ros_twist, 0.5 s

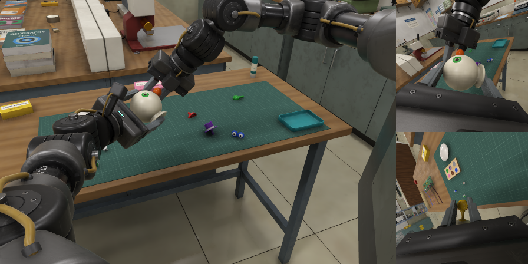R 612 -368 181, 64 19 -75, -64 -42 -65, 25. L 575 -301 196, -7 -98 -17, -83 15 -54, 80. Camera 227 229 552, 31 -77 -56, -92 -39 2

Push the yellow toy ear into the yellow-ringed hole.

right_twist: {linear: {x: -0.013, y: 0.019, z: 0.008}, angular: {x: 0.00, y: 0.00, z: 0.00}}
right_gripper: {position: 0.000}
left_twist: {linear: {x: 0.000, y: 0.000, z: 0.000}, angular: {x: 0.00, y: 0.00, z: 0.00}}
left_gripper: {position: 0.070}
